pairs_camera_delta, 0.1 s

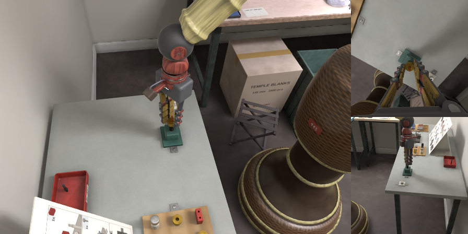R -10 6 825, -4 62 78, -71 -57 42, 26. Camera 748, 4 -62 -79

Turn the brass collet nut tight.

position x=+1 y=-1 z=-1 rotation rx=-0.8 ry=+14.0 rz=+17.7 grip=+10
